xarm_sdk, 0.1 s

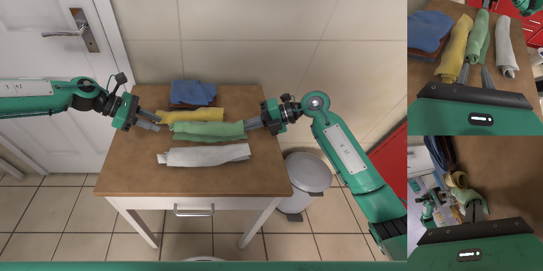R 567 -130 828, 7 86 -51, -8 -50 -86, 2. L 560 147 851, 4 -81 -58, -100 -6 0, 29. Base. Head 0 50. Camera 132 0 1306, 64 0 -77, 0 -100 0
right.set_servo_cartesian([566.9, -129.6, 828.0, -120.5, 1.7, -5.7])
right.set_gripper_position(19)
left.set_servo_cartesian([560.5, 147.4, 850.6, 179.6, -54.5, -86.5])
left.set_gripper_position(224)
base.move(0.0, 0.0, 0.0)
head.move(0.0, 50.0)

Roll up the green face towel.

right.set_servo_cartesian([566.7, -129.6, 828.0, -120.5, 1.7, -5.6])
right.set_gripper_position(0)
left.set_servo_cartesian([561.5, 132.7, 837.4, 180.2, -55.6, -87.5])
base.move(0.0, 0.2, 0.0)
